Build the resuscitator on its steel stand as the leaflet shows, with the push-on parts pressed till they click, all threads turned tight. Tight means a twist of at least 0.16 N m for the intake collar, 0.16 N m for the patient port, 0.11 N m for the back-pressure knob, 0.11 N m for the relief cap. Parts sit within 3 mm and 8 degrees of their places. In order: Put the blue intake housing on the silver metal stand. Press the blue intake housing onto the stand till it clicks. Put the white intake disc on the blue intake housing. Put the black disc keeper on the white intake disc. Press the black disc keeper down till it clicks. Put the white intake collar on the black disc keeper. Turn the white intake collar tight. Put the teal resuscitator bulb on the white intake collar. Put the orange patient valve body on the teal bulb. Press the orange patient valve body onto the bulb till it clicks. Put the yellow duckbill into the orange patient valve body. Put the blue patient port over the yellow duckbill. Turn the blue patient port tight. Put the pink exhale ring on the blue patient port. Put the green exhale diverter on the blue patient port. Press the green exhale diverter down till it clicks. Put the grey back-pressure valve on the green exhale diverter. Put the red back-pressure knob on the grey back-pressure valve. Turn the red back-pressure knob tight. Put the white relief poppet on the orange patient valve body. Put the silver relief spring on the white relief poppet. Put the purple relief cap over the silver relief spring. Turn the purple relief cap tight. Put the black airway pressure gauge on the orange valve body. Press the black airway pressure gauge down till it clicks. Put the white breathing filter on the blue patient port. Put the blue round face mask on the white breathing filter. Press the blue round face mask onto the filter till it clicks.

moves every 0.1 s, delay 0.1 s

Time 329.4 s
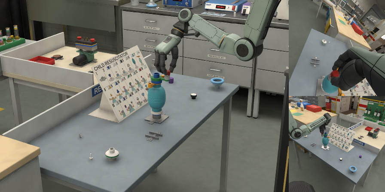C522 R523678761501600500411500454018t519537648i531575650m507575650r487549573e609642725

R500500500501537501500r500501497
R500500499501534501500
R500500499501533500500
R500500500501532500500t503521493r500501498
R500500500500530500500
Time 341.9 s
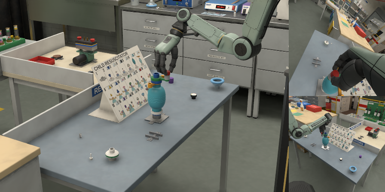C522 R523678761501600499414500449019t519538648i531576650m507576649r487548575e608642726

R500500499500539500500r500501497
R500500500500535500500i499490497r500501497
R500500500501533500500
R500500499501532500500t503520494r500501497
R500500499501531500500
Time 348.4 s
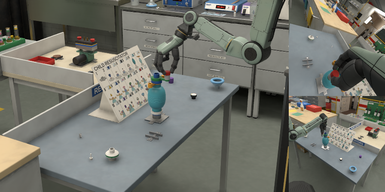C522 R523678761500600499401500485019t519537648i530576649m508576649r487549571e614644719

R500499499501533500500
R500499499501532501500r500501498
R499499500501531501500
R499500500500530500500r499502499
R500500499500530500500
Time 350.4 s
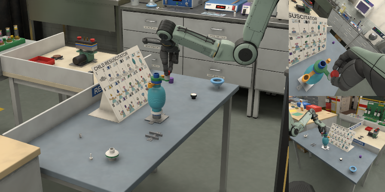C522 R522678761500600500524500597019t519537648i530576649m508575650r486552568e601642714

Rt500501500i500501500m499500500
Rt500500499m500501500
Ri500501500
Rt500500499i500501500m500501500
R500500500500499500500
R500500500500485500500t500498500i500503500m499503499
R501500500500467500500
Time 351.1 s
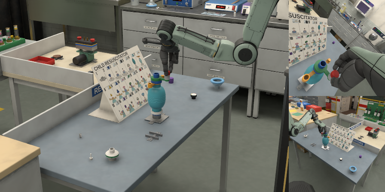C522 R522678761500600500523500597023t519535648i530578649m508577650r486552568e601642714

R502499500500460500500i500501500
R502499500500462501500t500498500m500502500r500499502
R501500500500464501500m501502500r501497507
R500500500500466501500t500498501i500501501m501501501r501497508
R500500500500468501500r501498508
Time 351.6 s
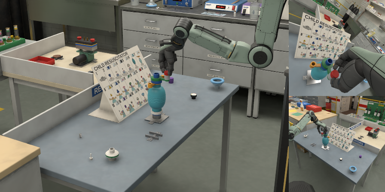C522 R523678761501600500458500591028t519533648i530580649m507581649r486551570e618644711

R501500501500469501500t501499501r500499505
R501499501500470501500r500500504
R501500501500470500500
R500500501500470500500
R499500501500470501500m500501500
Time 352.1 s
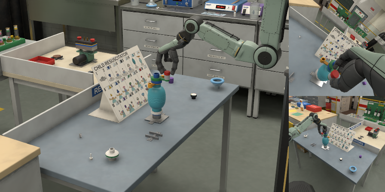C522 R523678761501600500414500551031t520531649i530581650m508581650r487549579e624645710

R500500501500469501500
R501500501500468500500
R500500501499468500500
R500500501499465499500
R500500501500462499500
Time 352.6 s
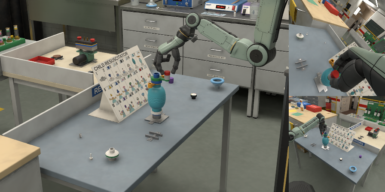C522 R523678761499600500400499493031t520531649i530581650m508582650r487549579e617644716

R499500501500459500500t500502500i500498500m500499500
R499500501500457500500t500507499i500495499m500496499r500500499
R500499500500462499500t500502499i500498499m500498499r500499500
R500499500499480499500t500499500m500499500
R500500500499494499500i500502500r500500501
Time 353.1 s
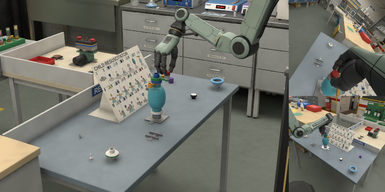C522 R523678761499600501432500427024t520535648i530578650m508579649r487549579e602640731

hold
Rt500501500i500499500m500498500
Rt500505500i500496500m500495500
hold
Rt500504500i500496500m500495500
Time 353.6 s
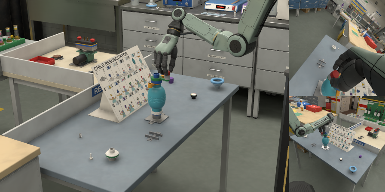C522 R523678761500600500436500423025t520534648i530578650m508578650r487549580e601639732

Rt500502499i501500500m500499499
Rt501510497i499496499m500495498r500500498
Rt502519494i499493497m500492496r500500496
Rt501517495
R500500500500508500500t501514496i499493498r500500496
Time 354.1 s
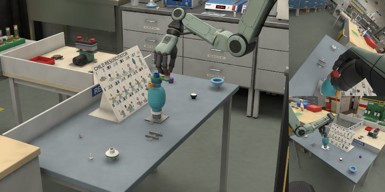C522 R523678761500600500436500423020t520537648i531576650m508576650r487549578e601639732

R500500499500525500500r500500497
R501500499501539500500r500500497
R501500499501542500500t501515496i499493498r500500497
R500500499500541500500t502517495i499492498m500491497r500501497
R500500499500538501500t502520494i499491497m500490496r500501497
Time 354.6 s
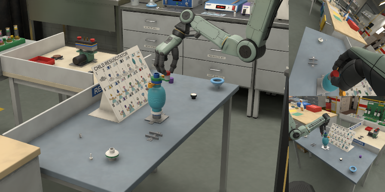C522 R523678761501600500407501463019t519537648i531576649m508575649r487549573e611643722

R500500500501535501500t503521493i498490497r500501497
R500500500501533500500r500501497
R500500499500532500500
R500500499501531501500
R500500499501530500500t503520494r499501499
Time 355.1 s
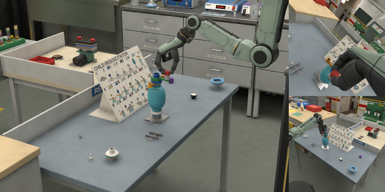C522 R523678761500600499404501529018t519538648i531575649m508575649r487550568e622645712

R499500499500530500500
R499500500500530500500
R500500500500530500500
R499500499500530500500
R499500499500532499500
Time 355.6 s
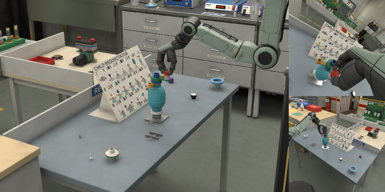C522 R523678761499600500436500577019t520538648i531576649m508575649r486551567e623645710

R499500500500534499500
R499500500500536499500
R499500500500539499500
R499500500500541499500
R499500500500529499500
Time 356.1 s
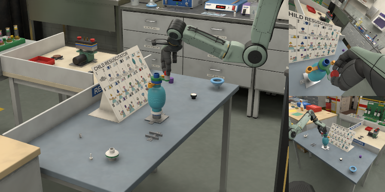C522 R522678761499600500498500600019t520538648i531576649m508575649r486551567e609643713

hold
hold
R501500500499500500500
hold
hold
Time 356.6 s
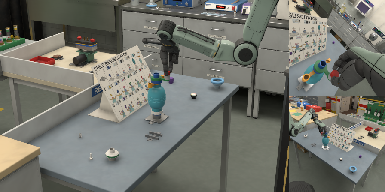C522 R522678761500600500523500597019t520538648i531576649m508575649r486551567e601642714

Rt503516495i499492498m499492497
Rt501506498i500497499m500497499
Rt500499500i500501500m500501500
hold
Rm500501500
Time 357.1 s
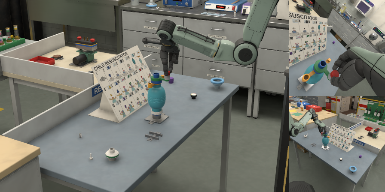C522 R522678761500600500523500597021t520536648i531577650m508577650r486551567e601642714

Rt500499500i500501500m500501500
R500500500500498500500
R500500500500483500500t500497500i500504500m500504500
R501500500500466500500
R502500500500460500500i500502500
R502499500500462501500t500498500r500498505
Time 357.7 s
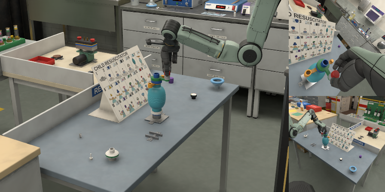C522 R522679761501600500498500600028t519533648i531580650m508580650r486551567e608643713

R501499500500464501500r501497508
R500500500500466501500i500501500r501498509
R500500500500468501500r501499507
R500500501500469501500
R500500501500469501500r500500503
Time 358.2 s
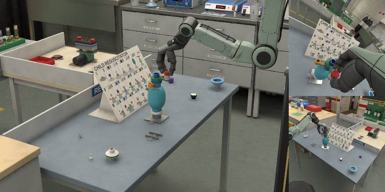C522 R523678761501600500435501576030t519532648i531581650m508581650r487548577e622645711

R501500501500470501500
R501500500500470501500
R500500500500470500500t500501500i500499500m500498500
R500500501500469500500t500504500
R500500501500468500500t500499500i500501500m500499500
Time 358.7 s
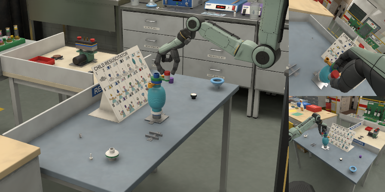C522 R523678761500600500404500528031t519532648i531582650m508581650r487548580e622645712

R500500501499471500500t500499500i500501500m500499500
R500499501499483500500t501510498i499495499m500494498r500500498
Rt500501500i500499500m499500500r499500500
Rt500502500i500499500m500499500r499500500
Rt501511497i499496499m500494498r500500498
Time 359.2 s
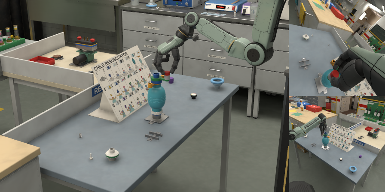C522 R523678761500600500401500488022t520536648i530579649m508577649r487548579e616644717

Rt503526492i498488497m500486495r501500496
R500501501500502500500t502519494i499491498m499489496
R500501500500508500500r500500497
R500502499500513500500t502520493i499491498m499489496r500500497
R500503499500516500500t502524492i499489497m500488495r500500497
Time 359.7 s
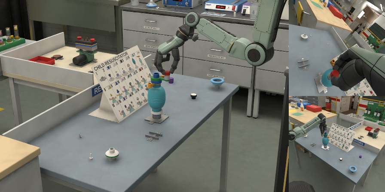C522 R523678761500600500400500494019t520539647i530577649m508576649r487548575e617644716

R499504500500517500500t503527490i498488496m500486494r500501497
R499505500500517499500t504530487i498486495m500485493r500501497
R499505500501517499500t505531487r500501497
R500506500501517500500i498488496r500501497
R500507500500517500500
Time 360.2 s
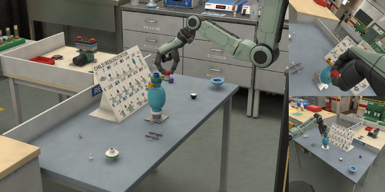C522 R523679761500600500404499527018t518539647i531575648m509575648r487550570e623645711

R499507500500517499500
R499508500500517499500t508531487r499502499
R499509500500517499500
R500510500499517499500
R500510500499517499500
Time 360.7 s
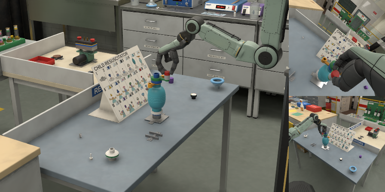C522 R523679761499600501415499553018t516539647i531575648m509576648r486552568e624645710

R500511501500517499500t508531488
R499512501500517499500
R499512501499518499500
R500512501499519498500
R500512501499519498500
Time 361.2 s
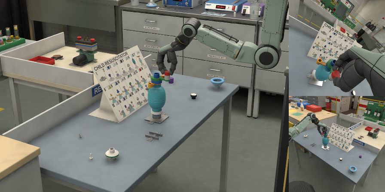C522 R522679760498600501436498577017t511539646i531573648m509577648r486552568e623645710

R500511501499519499500
R500510501499519499500
R500510501500519499500
R500510501500519499500
R500510501499519499500
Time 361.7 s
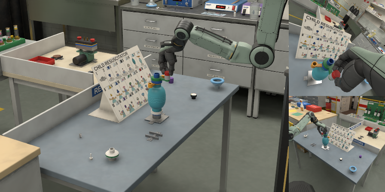C522 R522680760499600501466499594015t508541645i531573648m509577649r486552568e617644711

R500510501499518499500
R501510501500511499500
hold
hold
R501504501499501499500
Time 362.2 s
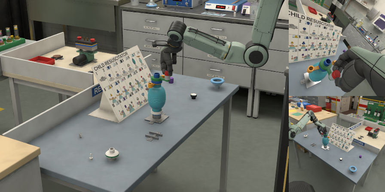C522 R522680760499600501488499599015t507541645i531573648m509577649r486552568e612644712

R501500501t512522494i498493498m498487496
Rt503507498i499497499m499495498
Rt498500500i500499500m500500499
Rt499500499i500500499m501501499
R501501500t500500499m501501500
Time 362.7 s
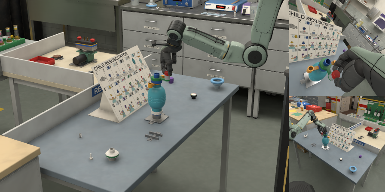C522 R522679760500600500488500599017t507539645i531574648m508578649r486552568e611644712

Rt500499500i500501500
Rt500499500i500501500m500501500
hold
hold
Ri499500500
